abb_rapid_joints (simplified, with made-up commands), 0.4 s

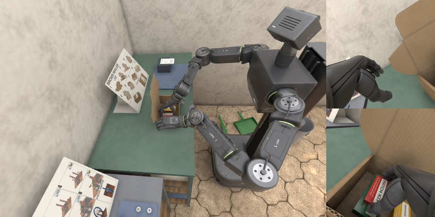R joints 83 17 -95 86 49 -60 85, 594 46 50, -1 24 -97, 100 2 0, 63, tips 12 2 105, 18 78 106, 3 79 105, -10 74 102, -23 75 92. L joints 73 61 -74 119 28 -57 79, 592 204 168, 45 -20 -87, -89 -9 -44, 44, tips 12 -11 105, 18 -68 106, 4 -68 106, -10 -68 103, -23 -70 91. Torso joints 662. Base. Camera 486 679 844, 14 -65 -75, -99 -9 -10
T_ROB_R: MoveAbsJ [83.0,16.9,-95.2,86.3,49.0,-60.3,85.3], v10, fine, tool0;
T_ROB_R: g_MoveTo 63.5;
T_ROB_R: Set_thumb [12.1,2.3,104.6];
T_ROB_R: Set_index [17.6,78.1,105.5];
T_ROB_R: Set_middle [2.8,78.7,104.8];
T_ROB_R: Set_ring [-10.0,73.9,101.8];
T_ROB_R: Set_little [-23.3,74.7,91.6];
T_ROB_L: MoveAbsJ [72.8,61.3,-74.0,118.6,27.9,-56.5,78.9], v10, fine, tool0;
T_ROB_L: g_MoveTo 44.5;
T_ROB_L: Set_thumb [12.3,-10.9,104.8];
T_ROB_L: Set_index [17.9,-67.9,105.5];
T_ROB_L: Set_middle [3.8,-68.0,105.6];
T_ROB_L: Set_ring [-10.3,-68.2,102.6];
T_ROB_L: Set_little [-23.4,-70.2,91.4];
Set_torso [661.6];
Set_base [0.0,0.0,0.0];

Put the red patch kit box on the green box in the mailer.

T_ROB_R: MoveAbsJ [82.5,16.8,-95.3,86.0,48.5,-60.0,85.5], v10, fine, tool0;
T_ROB_R: g_MoveTo 69.7;
T_ROB_R: Set_thumb [12.0,-0.4,104.4];
T_ROB_R: Set_index [17.9,80.7,105.5];
T_ROB_R: Set_middle [3.1,82.7,104.8];
T_ROB_R: Set_ring [-10.2,78.3,101.8];
T_ROB_R: Set_little [-23.3,76.7,91.6];
T_ROB_L: MoveAbsJ [72.7,61.3,-74.0,118.5,27.9,-56.5,78.8], v10, fine, tool0;
T_ROB_L: Set_thumb [12.3,-11.2,104.8];
T_ROB_L: Set_index [17.9,-68.1,105.5];
T_ROB_L: Set_middle [3.8,-67.6,105.5];
T_ROB_L: Set_ring [-10.3,-67.9,102.6];
T_ROB_L: Set_little [-23.4,-70.3,91.3];
Set_base [-0.1,-0.1,0.0];
